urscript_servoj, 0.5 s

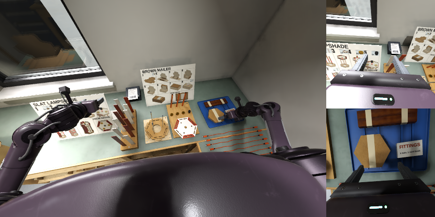R joints -4 40 21 71 -68 -37 39, 421 -522 79, 28 6 -96, 11 -99 -3, 100. L joints -20 48 14 133 -39 -48 75, 499 299 335, 81 0 -59, 0 -100 0, 74. Torso joints 912. Base. Head -8 58. Camera 122 -11 789, 52 -7 -85, -14 -99 0
servoj([-0.0772, 0.7053, 0.3718, 1.2403, -1.1801, -0.6481, 0.6881]) # right
rq_move(23) # right
servoj([-0.3475, 0.8352, 0.2401, 2.3203, -0.6876, -0.8347, 1.3114]) # left
rq_move(83) # left
set_torso([0.912])
set_base([0.000, 0.000, 0.0000])
set_head([-0.1396, 1.0133])

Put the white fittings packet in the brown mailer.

servoj([0.4163, 0.8124, 0.1407, 0.5347, -1.0156, -0.5303, 0.2328]) # right
servoj([-0.3506, 0.8348, 0.2426, 2.3226, -0.6872, -0.8348, 1.3114]) # left
